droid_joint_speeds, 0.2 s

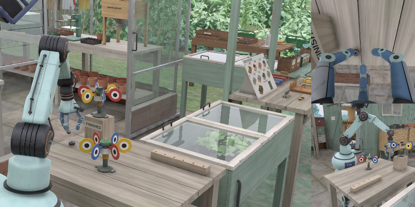R joints -39 30 92 -13 50 -106, 422 326 107, 8 -5 -100, -89 44 -9, 47, tips 0 -32 147, 27 16 147, -27 16 147. Torso joints 273. Base. Camera -871 -1206 852, 75 59 -29, 63 -78 5

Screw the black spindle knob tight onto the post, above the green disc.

[-0.06, 0.61, -0.69, -0.06, 0.12, 0.19, 0.67, 0.000, 0.000, 0.000, 0.000, 0.000, 0.000, 0.000, 0.000, 0.000, 0.000, 0.000, 0.000, 0.00]
